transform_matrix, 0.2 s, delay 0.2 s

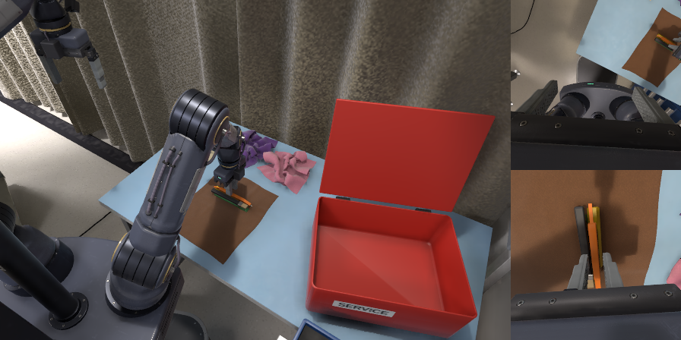R 433 -301 50, 0 0 -100, 93 -37 0, 20. L 374 48 450, 0 0 -100, 0 -100 0, 110. Base. Camera -248 -506 868, 69 13 -72, 18 -98 0
right matrix: 0.368 0.930 0.000 0.433 0.930 -0.368 0.002 -0.301 0.002 -0.001 -1.000 0.050; gripper: 0.020
left matrix: 1.000 0.000 -0.002 0.374 0.000 -1.000 0.001 0.048 -0.002 -0.001 -1.000 0.450; gripper: 0.110
base: 0.000 0.000 0.000

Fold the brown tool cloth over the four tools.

right matrix: 0.370 0.929 -0.001 0.450 0.929 -0.370 0.002 -0.336 0.001 -0.002 -1.000 0.077; gripper: 0.050
